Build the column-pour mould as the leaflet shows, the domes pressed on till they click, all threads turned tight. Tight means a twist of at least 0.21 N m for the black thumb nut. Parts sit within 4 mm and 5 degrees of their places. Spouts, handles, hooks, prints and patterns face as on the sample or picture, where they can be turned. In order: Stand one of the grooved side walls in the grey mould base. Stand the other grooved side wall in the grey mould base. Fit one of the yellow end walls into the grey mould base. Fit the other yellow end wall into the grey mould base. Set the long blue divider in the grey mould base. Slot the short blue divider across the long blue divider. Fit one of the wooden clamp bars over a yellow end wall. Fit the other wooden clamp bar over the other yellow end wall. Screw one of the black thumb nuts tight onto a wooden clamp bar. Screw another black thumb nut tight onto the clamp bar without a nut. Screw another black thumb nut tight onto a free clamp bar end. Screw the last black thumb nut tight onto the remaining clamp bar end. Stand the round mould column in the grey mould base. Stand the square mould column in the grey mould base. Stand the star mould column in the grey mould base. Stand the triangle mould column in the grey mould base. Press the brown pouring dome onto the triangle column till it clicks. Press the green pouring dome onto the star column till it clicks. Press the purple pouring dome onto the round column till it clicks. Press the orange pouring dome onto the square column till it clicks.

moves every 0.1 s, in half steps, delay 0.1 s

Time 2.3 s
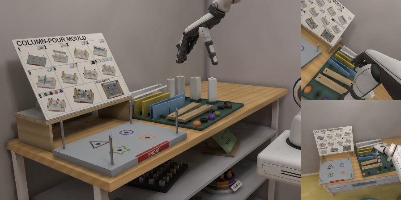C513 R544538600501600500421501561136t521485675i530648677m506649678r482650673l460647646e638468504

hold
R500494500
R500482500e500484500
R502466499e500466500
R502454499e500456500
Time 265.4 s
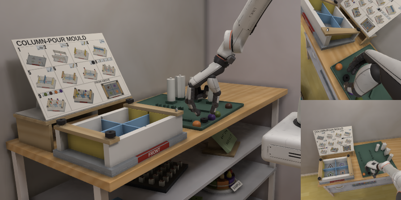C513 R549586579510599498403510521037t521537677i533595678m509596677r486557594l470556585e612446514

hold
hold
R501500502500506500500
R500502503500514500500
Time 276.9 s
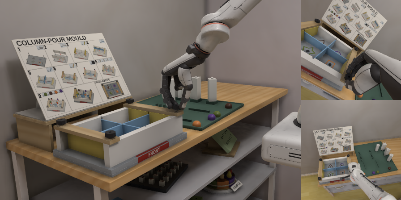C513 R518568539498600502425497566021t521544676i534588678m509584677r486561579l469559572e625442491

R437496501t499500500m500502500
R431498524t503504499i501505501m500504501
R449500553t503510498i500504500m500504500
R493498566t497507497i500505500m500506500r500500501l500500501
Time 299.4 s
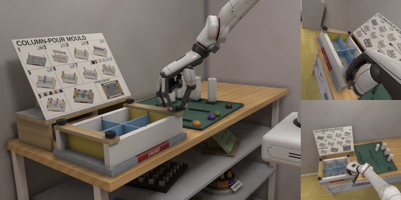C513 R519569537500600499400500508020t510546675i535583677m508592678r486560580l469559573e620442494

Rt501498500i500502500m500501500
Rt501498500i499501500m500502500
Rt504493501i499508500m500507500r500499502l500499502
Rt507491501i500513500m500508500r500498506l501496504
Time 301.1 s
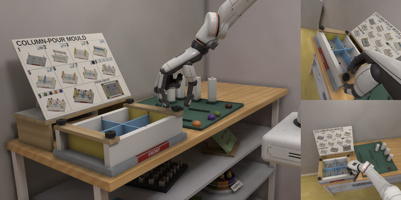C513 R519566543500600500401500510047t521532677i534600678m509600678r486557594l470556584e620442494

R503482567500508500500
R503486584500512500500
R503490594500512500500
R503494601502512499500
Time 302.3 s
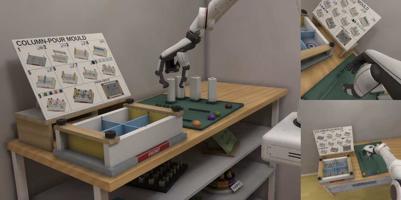C513 R520561605500600499407501536047t522532677i534600678m509600678r486557594l470556584e604450522

R502496604503514500500
R502494604503514500500
R502492604503514500500
R502492604503514500500
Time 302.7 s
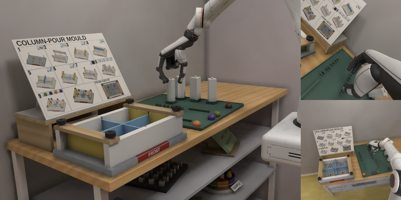C513 R520561628501600499411501545047t522532677i534600678m509600678r486557594l470556584e599458535

R503494601504514502500
R501496602504514502500
R501498598503512500500
R500498586503510500500
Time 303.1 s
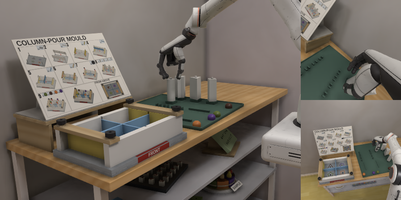C513 R521561650501600498416501554047t522532677i534600678m509600678r486557594l470556584e596469548

R500500573504510502500
R501500556504508502500
R499502537503506500500
R499502523
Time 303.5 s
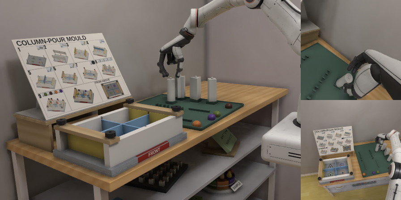C513 R521561664500600499419501559047t522532677i534600678m509601678r486557594l470556584e594478557

R498502511
hold
hold
hold
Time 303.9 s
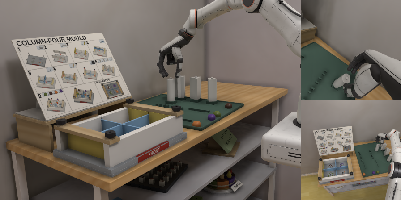C513 R521562665500600500419501559047t522532677i534600678m509601678r486557594l470556584e594480558

hold
hold
R499496496
hold
hold
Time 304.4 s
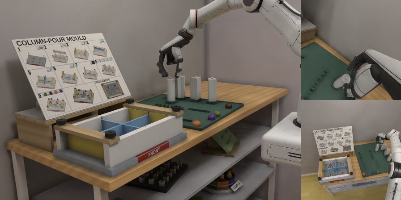C513 R521562665500600500419500559047t522532677i534600678m509601678r486557594l470556584e594479557

hold
R502506499
R502514499
R503524500
R501526502
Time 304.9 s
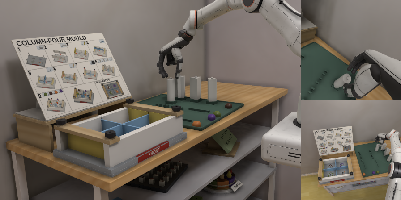C513 R521564665500600500419500559047t522532677i534600678m509601678r486557594l470556584e593480558

R503528500
R502524499
R502518499
R500512497
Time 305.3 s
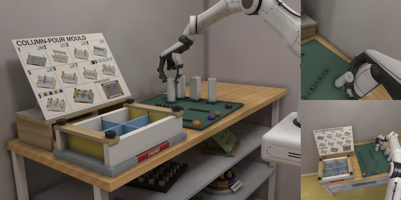C513 R521570666500600500419500559047t522532677i534600678m509601678r486557594l470556584e593482559

hold
R500500497
hold
hold
Rt500505500i500496500m500495500
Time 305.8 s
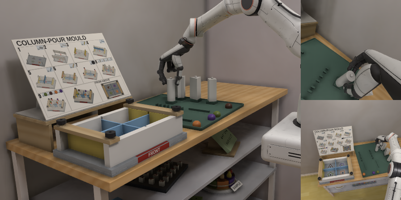C513 R521571666500600500419500559047t522532677i534600678m509601678r486557594l470556584e593482559

hold
Rt500505500m500495500
Rt500504500i500496500m500495500
Rt500504500m500495500
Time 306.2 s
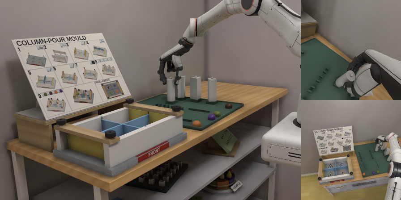C513 R521571666500600500419500559037t522537677i534596678m509595678r486557594l470556584e593482559

Rt500504500i500496500m500495500
Rt500499500i500501500m500495500
Rt500508498i499497499m500497498r499500498l501500499
Rt501517496i499493498m500494497r500500496l501500496
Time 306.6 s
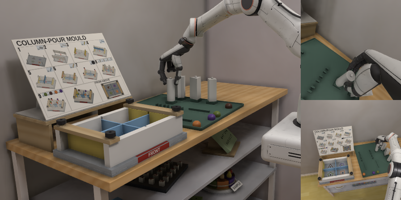C513 R521571666500600500419500559034t522537677i534595678m509591678r486557594l470556584e593482559

Rt501518496r500500496
R500492497t501515496r500500496l501501496
R500486497t501515496m500493497r500500496l501501496
R499478491r500500496
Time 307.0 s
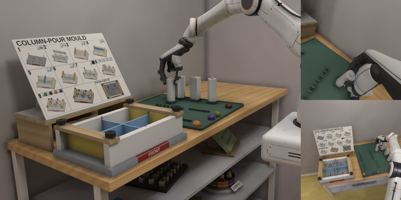C513 R521571666500600500419500559032t522540676i534594678m509591678r486557588l470557579e593482559

R494472482r500501496l500501497
R488466466r500501496l500501497
R483462451t501517496i499491498m499491497r499501496l500501497
R477460436t502519495i499490498r499501496l500501497
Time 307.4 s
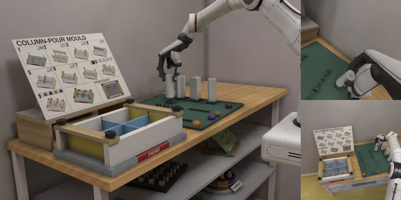C513 R518564660500600500419500559032t522540676i534594678m509591678r486557583l470558575e593475554

R471460425500502500500t502521494i498489497m499489496
R466462411m500490496r500502498l500501498
R463466403l500501499
R461470400r500502499
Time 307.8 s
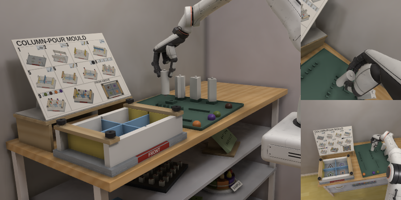C513 R511557642500600501420499560031t522540676i533594678m509591677r486559581l469559573e594463541

R462470402
R462470402497500500500r499502499
R461468400497502500500
R463470399
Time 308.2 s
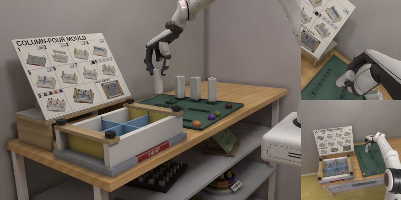C513 R503551620500600500420500561031t522540676i533594678m509591677r486561580l469560572e595455528

R462470402
R461470400
R462470402
R464470401
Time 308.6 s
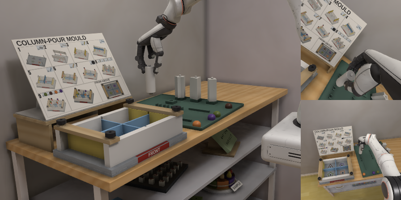C513 R494545599500600501421500561031t522540676i533594678m509591677r485561580l469560572e597450516

R464470401497502500500
R462474402
R462482402
R464496408
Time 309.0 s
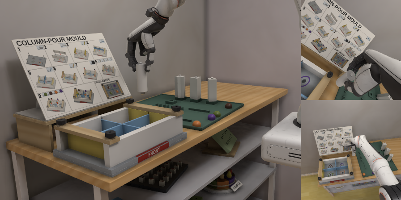C513 R486540578500600500421500562031t522540676i533594678m509591677r485561580l469560572e599447508

R466508407
R466522411
R469534414500502500500
R473548424
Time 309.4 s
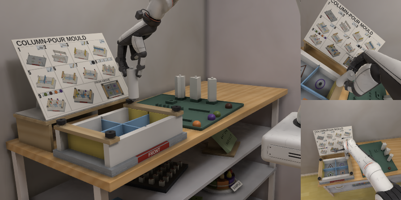C513 R478545559501600500422500562031t522540676i533594678m509591677r485561580l469560572e597447503

R478554437498500501500
R482560451
R489556464
R493548476
